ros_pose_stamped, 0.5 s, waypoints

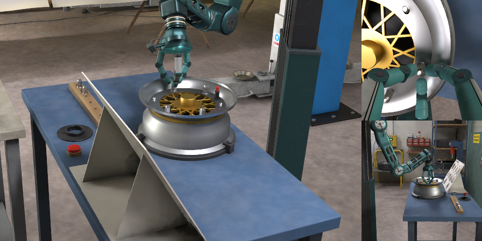R 301 347 140, 0 0 -100, 23 -97 0, 15, tips 0 -17 152, 13 7 151, -14 8 151. Base. Camera 264 2001 813, 1 -90 -44, -100 -3 4
pose: {position: {x: 0.3008, y: 0.3469, z: 0.1396}, orientation: {x: 0.993, y: 0.118, z: 0.002, w: 0.000}}
gripper: {position: 0.0154}
thumb: {thumb_x: 0.0000, thumb_y: -0.0168, thumb_z: 0.1518}
index: {index_x: 0.0127, index_y: 0.0073, index_z: 0.1512}
middle: {middle_x: -0.0143, middle_y: 0.0083, middle_z: 0.1512}
base: {forward: 0.0000, left: 0.0000, turn_left: 0.000}

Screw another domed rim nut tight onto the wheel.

pose: {position: {x: 0.3012, y: 0.3480, z: 0.1302}, orientation: {x: 0.935, y: 0.355, z: 0.002, w: -0.001}}
gripper: {position: 0.0000}
thumb: {thumb_x: 0.0000, thumb_y: -0.0101, thumb_z: 0.1499}
index: {index_x: 0.0070, index_y: 0.0036, index_z: 0.1488}
middle: {middle_x: -0.0073, middle_y: 0.0043, middle_z: 0.1491}
